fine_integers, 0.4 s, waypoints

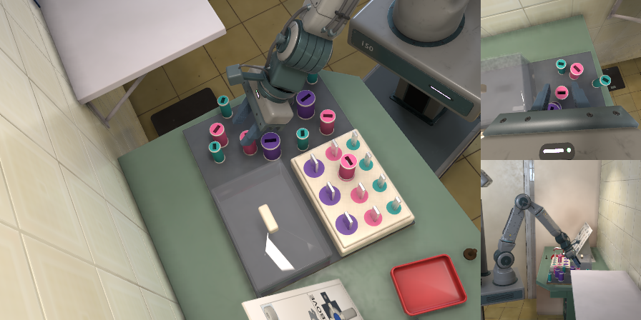R 558 -73 105, 50 -26 -83, -46 -89 0, 40. Camera 781 285 874, -20 -37 -91, -70 70 -13
55831,-7261,10518,27982,-6761,8608,4011

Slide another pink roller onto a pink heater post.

55843,-7283,6481,27893,-6790,8733,4011
